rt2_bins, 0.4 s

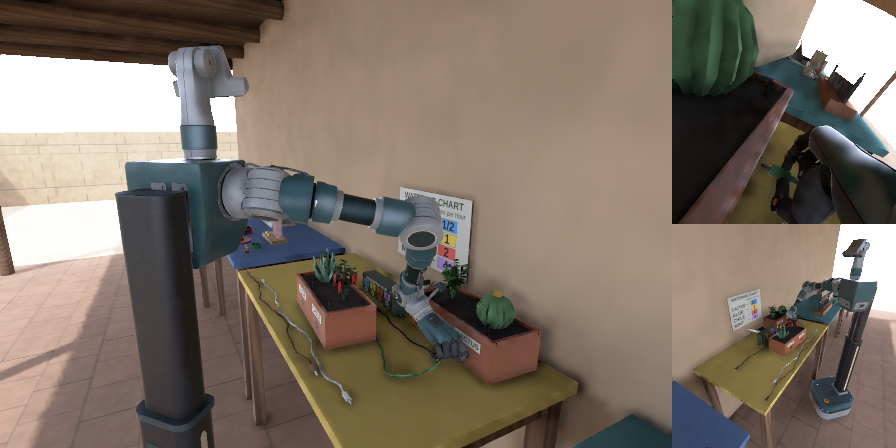R 337 -565 32, 2 -34 -94, -71 -66 23, 1, tips 18 35 105, 19 57 108, 6 45 62, -10 43 56, -22 42 51. Base. Camera -608 -580 626, 91 35 -23, 36 -93 -1

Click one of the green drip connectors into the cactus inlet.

0 130 123 126 128 128 128 255 128 128 128 128 128 128 128 128 128 128 128 128 128 128 128 128 128 128
